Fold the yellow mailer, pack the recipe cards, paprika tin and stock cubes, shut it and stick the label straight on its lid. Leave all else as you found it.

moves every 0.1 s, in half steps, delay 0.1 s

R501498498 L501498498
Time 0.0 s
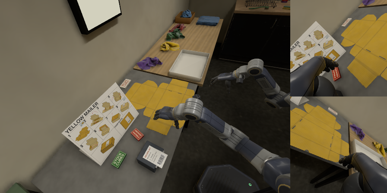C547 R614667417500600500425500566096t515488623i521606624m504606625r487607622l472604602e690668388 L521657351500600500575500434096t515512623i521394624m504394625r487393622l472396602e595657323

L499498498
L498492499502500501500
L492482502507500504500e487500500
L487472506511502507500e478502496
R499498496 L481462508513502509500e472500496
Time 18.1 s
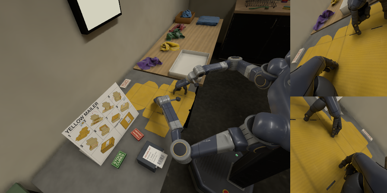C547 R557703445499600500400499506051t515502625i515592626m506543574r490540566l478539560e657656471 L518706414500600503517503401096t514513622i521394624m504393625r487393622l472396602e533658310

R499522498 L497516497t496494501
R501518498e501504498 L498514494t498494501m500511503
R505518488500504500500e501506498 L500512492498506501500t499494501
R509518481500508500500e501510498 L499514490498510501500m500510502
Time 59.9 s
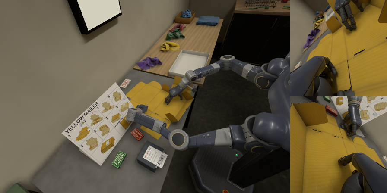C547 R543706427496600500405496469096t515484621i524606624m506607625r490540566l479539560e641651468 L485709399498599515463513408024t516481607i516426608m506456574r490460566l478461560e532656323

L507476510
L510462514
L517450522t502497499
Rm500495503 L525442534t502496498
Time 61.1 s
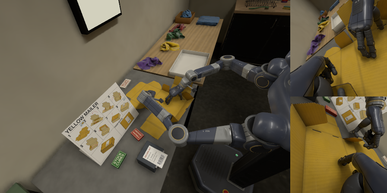C547 R543706428496600499405496469096t515485622i524606624m507607625r490540566l479539560e641652468 L501698423497599514476513404021t519477605i516426608m506456574r490460566l478461560e531652325

L504550520502454501500t499502501
Rm500493502 L502548514502460499500t499502501
L500532508502474499500t498502501e500500492
L499514504
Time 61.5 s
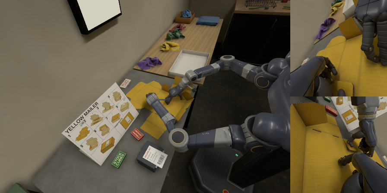C547 R543706428496600500405496469096t515485621i524606624m507607625r490540566l479539560e641651468 L502707426493599513503513401023t517479606i516426608m506456574r490460566l478461560e532655322

L498508501500498500500
Rm500492502
hold
hold
L506466505500512500500t499501502
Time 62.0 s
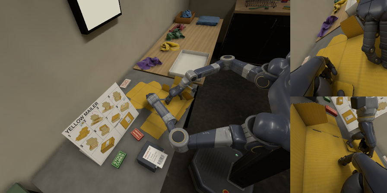C547 R543706427496600500405496469096t515485621i524606624m506607625r490540566l479539560e641651468 L502707426492599513505514401023t517480606i516426608m506456574r490460566l478461560e532654322

Rm500491502 L507426504500526500500
Rt499508502 L493412485500532500500
Rt498508502 L477426459500532500500t500499500
L470446436500528500500t500499499e493478477
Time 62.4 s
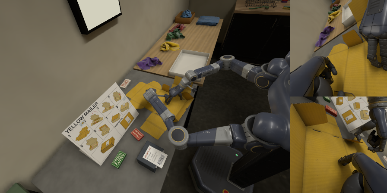C547 R543706427496600499405496469096t515484621i524606624m506607625r490540566l479539560e641651468 L501693424494599514487514402025t516481608i516426608m506456574r490460566l478461560e531650322

L473466423499524498500t501499499e495484464
Rm500491503 L482486412499518498500e498500446
L494506404499514498500e504514430
L497514401500512500500e509518424
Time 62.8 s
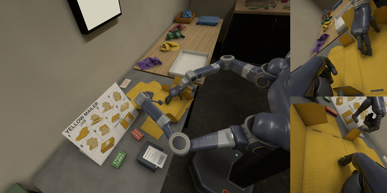C547 R543706427496600499405496469096t515484621i524606624m506607625r490540566l479539560e641652468 L497687403497599515470514405023t517480607i516426608m506456574r490460566l478461560e530649309

L497516401500510500500
L498518402499508498500
L496522405499508498500
L493536408e521518444
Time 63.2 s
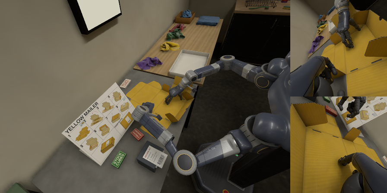C547 R543706427495600499405496469096t515484622i524606624m506607625r490540566l479539560e641652468 L497690384498599516465514408023t517480607i516426608m506456574r490460566l478461560e533652297

L489548416498502499500
L490556424
L489558436
L492556461
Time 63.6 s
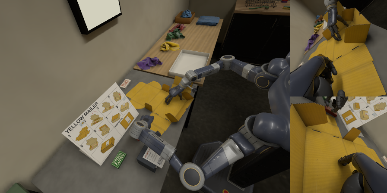C547 R543706427495600499405496469096t515485622i524606624m506607625r490540566l479539560e641652468 L495700366499599516463514408023t517480607i516426608m506456574r490460566l478461560e538658286

L495548485
L498528499
hold
Rm500490502
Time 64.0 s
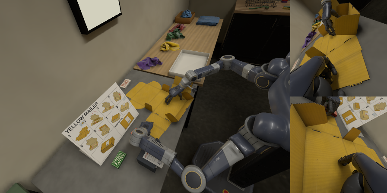C547 R543706427495600499405496469096t515485622i524606624m506607625r490540566l479539560e641652468 L494708362499599515463514408023t517480607i516426608m506456574r490460566l478461560e540663285

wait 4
Rm501490502
hold
hold
L503508503
L506514507e501502498
L507510508
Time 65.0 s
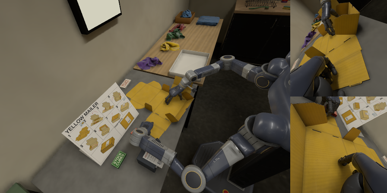C547 R543706427496600499405496470096t515485622i524606624m507607625r490540566l479539560e641652468 L494709363499599515463514408023t517480606i516426608m506456574r490460566l478461560e541663285

L507506510
L511504516
L511504516
L510500514
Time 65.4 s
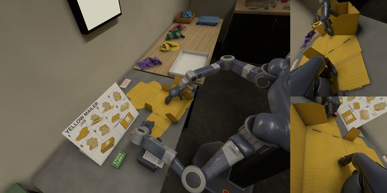C547 R543706427496600500405496470096t515485622i524606624m506607625r490540566l479539560e641652468 L495709364498599515463513408025t516481607i516426608m506456574r490460566l478461560e541663285

L510494514t501498500
Rm500490502 L510486514t502497499
L510476514t502495498
L512464517
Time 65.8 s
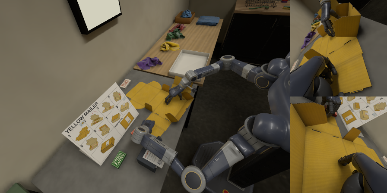C547 R543706427495600500405496469096t515484622i524606624m506606625r490540566l479539560e641652468 L496707365498599515463513408027t515484608i516426608m506456574r490460566l478461560e540663285

Rm500491502 L516454525t503493497e493478498
L524448532
L528450538t503492496
Rm501491502 L522470531t504492497
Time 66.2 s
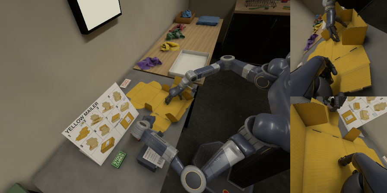C547 R543706427495600500405496469096t514485622i524606624m506606625r490540566l479539560e641652468 L498697368498599515463513408026t515482607i516426608m506456574r490460566l478461560e539658284

L512494519t504493498
hold
Rt499507501 Lt503497500
hold
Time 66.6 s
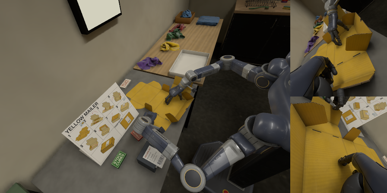C547 R543706427496600500405496470096t514485622i524606624m506607625r490540566l479539560e641652468 L500694371498599515463513408021t517477604i516426608m506456574r490460566l478461560e538657285

L502508501t502498501
L486516481t501499501
L470528461t501500502
L470550461t499501502e510516493
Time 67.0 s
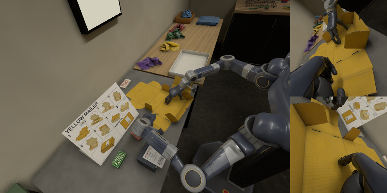C547 R543706427496600500405496469096t515485621i524606624m507607625r490540566l479539560e641651468 L498696368499599515463514408020t519476605i516426608m506456574r490460566l478461560e538657284

Rt499508502 L482564474t498503501e510520497
L497554497
L508532514t499502500
L518512526
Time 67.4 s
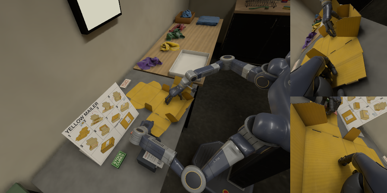C547 R543706427496600500405496469096t515484621i524606624m507606625r490540566l479539560e641652468 L495707364499599515463514408022t517479606i516426608m506456574r490460566l478461560e540661284

L521496529
Rm500491503 L520476525
L518456524
L519436528e487468500
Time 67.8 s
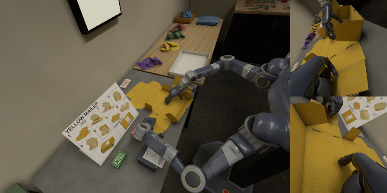C547 R543706427496600499405496469096t515484621i524606624m506606625r490540566l479539560e641651468 L499705369499599515463514408023t517480606i516426608m506456574r490460566l478461560e540662285

L523424535e485460500
L532422545e484464509
L540426557502500499500e484468515
L547440567504500499500e484472522
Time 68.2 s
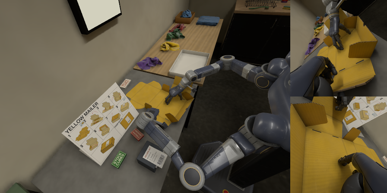C547 R543706427495600499405495469096t515484621i524606624m506606626r490540566l479539560e641652468 L505688377499599515463514408024t517480607i516426608m506456574r490460566l478461560e537655286

L553456574506500498500
L557474577507500496500
Rm500491502 L557494577511500495500
L550512569511500495500t500498499e497520526
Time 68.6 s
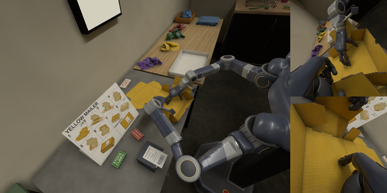C547 R543706427495600500405496469096t515485621i524606624m506606626r490540566l479539560e641652468 L517679393500598520463519409026t516482607i516426608m506455576r490460566l478461560e534651291

L540526557511500495500e500522521
L521520534t500498499
L507508510
Lt501499500
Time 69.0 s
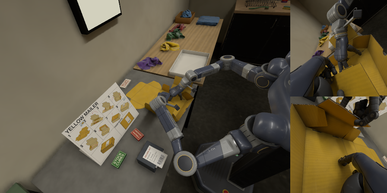C547 R543706427496600499405496469096t515484621i524606624m506606625r490540566l479539560e641652468 L524682403503597525464525410023t516479606i516426608m506456574r490460566l478461560e533655297

hold
hold
Lt501501501
Rm500491501 L494498502t501497501i501504500
L477474499t501496501i501505500
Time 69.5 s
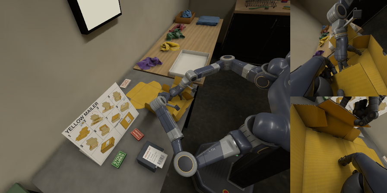C547 R543706427496600499405496469096t515484621i524606624m506606625r490540566l479539560e641652468 L524682403503597526464525410022t517479606i516426608m506456574r490460566l478461560e534655296

L455452497497502503500i501505500
L439468504495508510500t499500499i500502499
L432496516494514516500t499498499i500503499m500500499r500500498l500500499
L426516524492518523500t500497499i500503499m500500498l501500498e487472560
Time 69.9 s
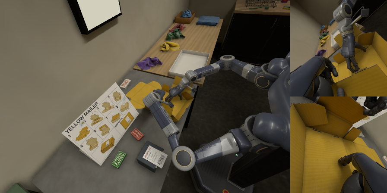C547 R543706427496600500405496469096t515484621i524606624m506607625r490540566l479539560e641651468 L513675403499597523459521411017t517476606i517431607m506456574r490460566l478461560e532650300

Rm501491503 L425526527491520526500m500500497r500500497e489470568
L428532526490520524500t500497499i500503499r500499498l500500498e495478573
L434538524492518521500t500500501i500499501m500500502r500500502l500500502e499486573
L454544520496512514500r500500502l500500502e504502555
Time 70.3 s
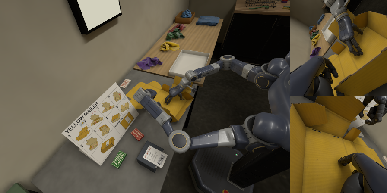C547 R543706427496600499405496469096t515484621i524606624m507607625r490540566l479539560e641651468 L495682409484597518442506419012t517472605i518435607m506457571r490460564l479461558e529644319

L475548514498504507500e505512532
L489532505m500500501r500500501
L496512501501500502500m500500501
hold
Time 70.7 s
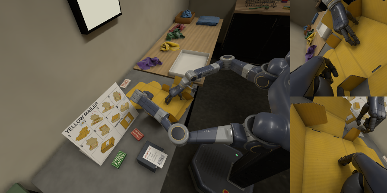C547 R543706427496600499405496469096t515485621i524606624m507607625r490540566l479539560e641651468 L492689410482597518440503420014t517473606i517433608m506457574r490460566l479461559e530646324

hold
hold
L497516505
Rm500490502 L494532508
L492538509
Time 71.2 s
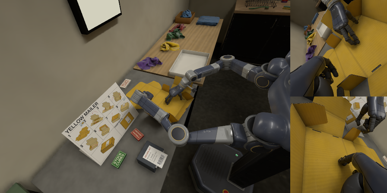C547 R543706427496600500405496469096t515485621i524606624m507607625r490540566l479539560e641651468 L491691411481597518440503420014t517473606i517433608m506457574r490460566l479461559e531647325

L493532506
L497520503
hold
hold
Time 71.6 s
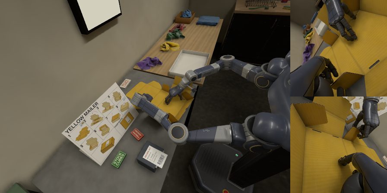C547 R543706427496600499405496469096t515485621i524606624m507606625r490540566l479539560e641651468 L490696412481597518440503420014t517473606i517433608m506457574r490460566l479461559e531649327

hold
Lt500496500i500504500
Lt500495500i500505500
Rm500490502 Li500505500
Li501505500
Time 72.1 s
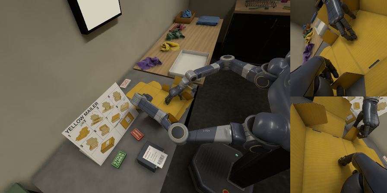C547 R543706427496600499405496469096t515485621i524606624m506606625r490540566l479539560e641651468 L490696412481597518440503420009t517470607i518436608m506457574r490460566l479461559e531649327

Li501505500
Lt501499500i501505500
Lt500497500i500505500
Lt500496500i500505500
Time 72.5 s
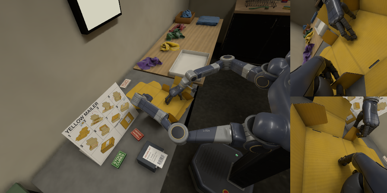C547 R543706427496600499405496469096t515485621i524606624m506606625r490540566l479539560e641651468 L490696412481597518440503420003t518467607i519442608m506457574r490460566l479461559e531649327

Lt500496500i501505500
Lt500497500i501505499
Lt500499498i500502498
Rm500490503 Lt501493495i501507495m500500497r500500498l500500498
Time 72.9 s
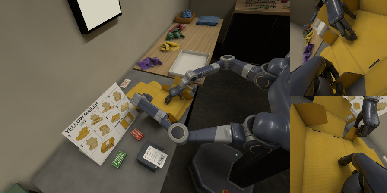C547 R543706427496600499405496469096t515485621i524606624m506606625r490540566l479539560e641651468 L490696412481597518440503420000t517465606i519448607m506456574r490460566l479461559e531649327

Rt498508501 Lt502486491i503512491r500500497
Lt503481488i504515489m500500497l501500497
Lm500500497r500500497
Rt499508502 Lt503480487i504517488m500500497r500500497l501499498
Lm500500497l500500498
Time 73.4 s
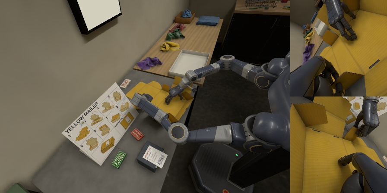C547 R543706427496600499405496469096t515485621i524606624m506607626r490540566l479539560e641651468 L490696412481596518440503420000t518463606i519449606m506456571r490460563l479461556e531649327

Rt499509502 Lm500500497r500500497l500500498
Rm500490502 Lt503480487m500500497l500500498
Lm500500497r500499497l500499498
hold
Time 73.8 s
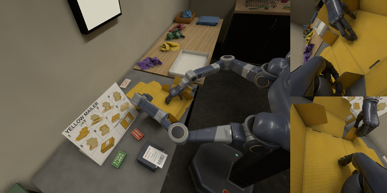C547 R543706427496600499405496469096t515485621i524606624m506607626r490540566l479539560e641651468 L490696412481596518440504420000t518463606i519449607m506456567r491460559l479460554e531649327

Rm499490501 L503498497m500500497l500499498
L510494493501500502500m500499498r499499498
Rt499509502 L525488484498498509500
L541484477495496512500e492494433
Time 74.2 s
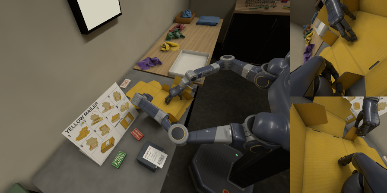C547 R543706427496600499405496469096t515484621i524606624m506607625r490540566l479539560e641651468 L491695411481596519440504420000t517463606i519449607m506456564r490459557l478459552e531649325

Rm500490502 L554488471491492511500i504518486m500500499r500498499l500499499
L560494471491484511500
Rm497490503 L562506477493476512500
Rt501509502 L559518482497472511500
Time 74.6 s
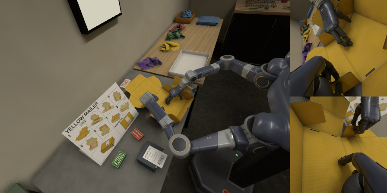C547 R543706427496600499405496468096t513484621i524606624m509606624r490540566l479539560e641651468 L500692406470595512446494416000t517463606i519449608m506455563r490457556l478458551e530648310

L554528484505470509500
Rm496490503 L546538486510470505500e509504453
Rt502508502 L535542492511474503500e510514464
L525544494511480503500t504481489i505519484e511524474
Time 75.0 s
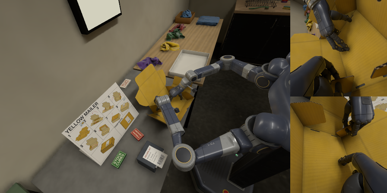C547 R544706427496600500405496468096t513485621i524606624m508607625r490540566l479539560e641652468 L511695402460591508467494406000t516462605i519448608m506455562r490457556l478458550e531647299

Rt503508502m496489502 L516544497511484503500
Rt504508502 L506542498509490502500
L498532501504494501500
Rt505507502 Lt503480488i505518486
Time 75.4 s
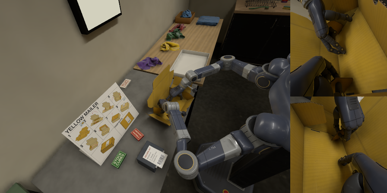C547 R544706427496600500405496468096t512485621i524606624m507607625r490540566l479539560e641652468 L516700401456589511479502402000t518463605i519449608m506455561r490457556l478458550e534652294

hold
Rt506507502
hold
R502532508t506507502
R502504508t507507502
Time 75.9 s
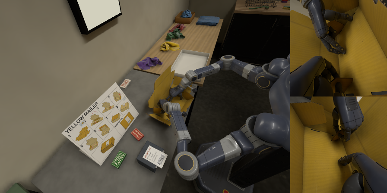C547 R544706427496600500406496468096t513485621i524606624m506606625r490540566l479539560e641652468 L516700401455589512480503402000t518463605i519449608m506454561r490457556l478458550e534653294

R504462507e504474507
R502424499497510503500t503502501e505454511 L493524498
R500406487497520509500t498498501m502506499
R504410478496530516500t496497500m502509498
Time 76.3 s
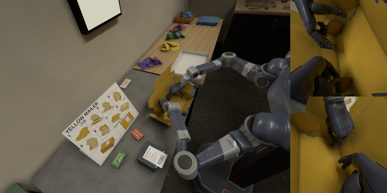C547 R544692426494600499403493475096t519490623i524606624m504598627r490540566l479539560e642644470 L516700402456589511480503402000t518463605i519449608m506454561r490457556l478458550e534653294

R503412474496540522500t496497500m502509498
R504414472497544524500
R503416470495544525500
R503418468495544525500e470474490 Le502508501
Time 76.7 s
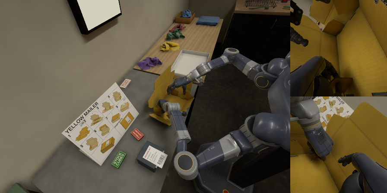C547 R545675421478598500402478502096t515487623i524606624m506606625r490540566l479539560e643639471 L516700402456589511480503402000t518463605i519449608m506454561r490457556l478458550e534653294

R501418468495544525500e456470484
R483438472497534524500e447478478
R460470477499520519500e444492473
R440492482503510516500e446504472 L493524498
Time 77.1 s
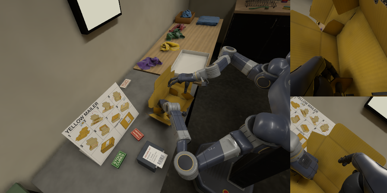C547 R542659415461592506413461529096t515487623i524606624m506606625r490540566l479539560e635634468 L516700402456589512480503402000t518463605i519449608m506454561r490457556l478458550e534653294

R432504489504504513500e455508476
R435512505503500510500
R440514522
R443514534
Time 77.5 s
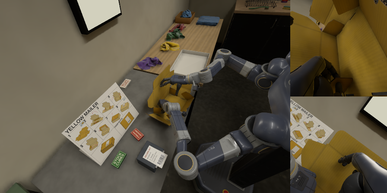C547 R527660415454588509417453530096t515487623i524606624m506606625r490540566l479539560e624636462 L516700402456589512480503402000t518463605i519449608m506454561r490457556l478458550e534653294

R444514538e489504493
R460512533m500501500
R481504527499500496500
R522494516498500492500m500503500
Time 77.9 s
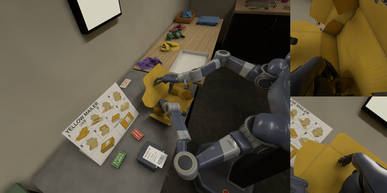C547 R519662421454588509417454530096t515488623i524606624m507604626r490540566l479539560e623637461 L516700402456589512480503402000t518463605i519449608m506454561r490457556l478458550e534653294

R564484504497500489500m500504500
R588478494493502485500e543472525
R591476491495502485500m499503499e545466524
R564484491497500489500m499501499e529480514
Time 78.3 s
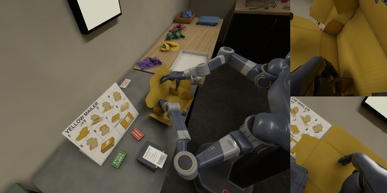C547 R533658422462592506413462532096t515488623i524606624m507607626r490540566l479539560e630633465 L516700402456589511480503402000t518463605i519449608m506454561r490457556l478458550e534653294

R527496494m500499500e512490505
Re502498501
hold
R498500501m500499500
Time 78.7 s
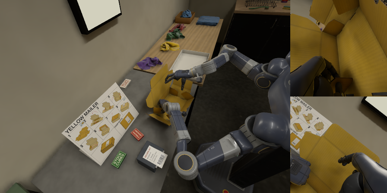C547 R539657421465593505412465532096t515488623i524606624m507607625r490540566l479539560e634631467 L516700402456589512480503402000t518463605i519449608m506454561r490457556l478458550e534653294

R525508520494500495500
R559518545484502490500e576520531
R580524559478502488500e602528534
R585524562477502486500e613532529
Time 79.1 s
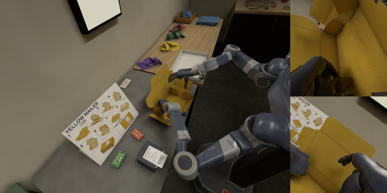C547 R548659427469595498411472535096t515488623i524606624m507606625r490540566l479539560e641633470 L516700402456589512480503402000t518463605i519449608m506454561r490457556l478458550e534653294

R585524560477502486500e612536517
R583524561477502486500e612536506
R580528566474506495500e627556493
R578532571467512510500e638584471
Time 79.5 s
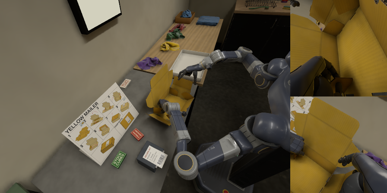C547 R567664440477596482410486541096t515488623i524606624m507606625r490540566l479539560e666641474 L516700402456589511480503402000t518463605i519449608m506454561r490457556l478458550e534653294

R573542564470516519500e633602448
R566552547477520521500e620604428
R548572515489526520500
R528586481500530515500
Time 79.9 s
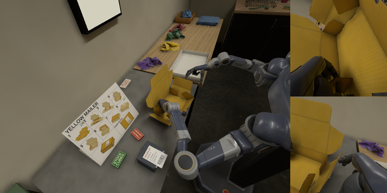C547 R582674451460586468419483556096t515488623i524606624m507606625r490540566l479539560e695661463 L516700402456589511480503402000t518463605i519449608m506454561r490457556l478458550e534653294

R504578457508530512500
R486558448512528511500
R474538443516526510500
R468512441526524505500
